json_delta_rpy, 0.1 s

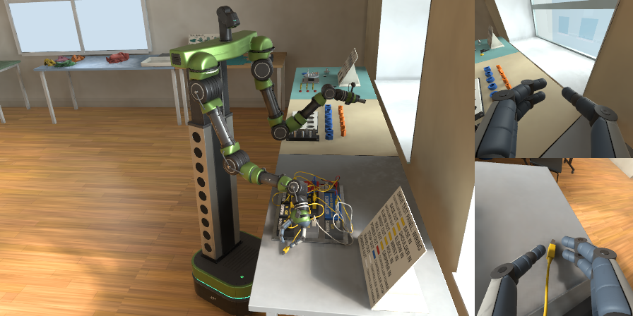R 634 -380 40, -7 -75 -66, -94 -17 30, 25, tips 0 -21 146, 12 20 147, -12 20 147. L 471 635 348, 15 93 -35, 98 -19 -10, 24, tips 0 21 145, 12 -20 146, -12 -20 147. Base. Camera 1446 -1618 1147, -59 69 -43, 78 63 -6

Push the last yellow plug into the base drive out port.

{"right": {"position": {"x": 0.1, "y": -0.1, "z": -5.1}, "rotation": {"roll": -0.3, "pitch": 0.0, "yaw": -0.1}, "thumb": {"thumb_x": 0.0, "thumb_y": 1.5, "thumb_z": 0.0}, "index": {"index_x": 0.0, "index_y": -1.5, "index_z": 0.0}, "middle": {"middle_x": 0.0, "middle_y": -1.5, "middle_z": 0.0}}}
